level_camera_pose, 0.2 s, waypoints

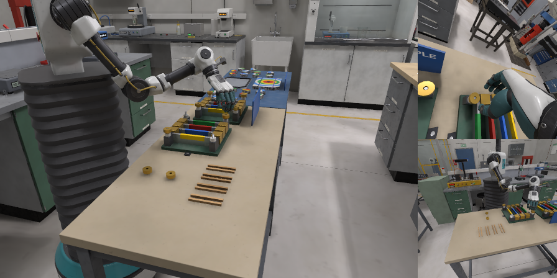R 61 408 1172, 0 100 0, 72 0 -70, 40, tips 15 19 125, 21 74 126, 4 75 126, -12 75 122, -28 77 109. Base. Camera 1381, -1 43 90, 100 1 0
R515602543500600500572500430040t500500500i500500500m500500500r500500500l500500500 B500500500

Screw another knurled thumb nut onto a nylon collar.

R515602543500600500572500430041m500501500 B481481510
